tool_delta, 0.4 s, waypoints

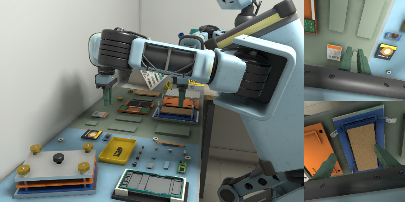R 149 388 1069, 0 100 0, -20 0 -98, 90. L -166 364 954, 0 100 0, -21 0 -98, 14. Base. Camera 1221, 1 35 94, 100 -3 0

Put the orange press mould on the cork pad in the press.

R535378474501494500500 L500500507
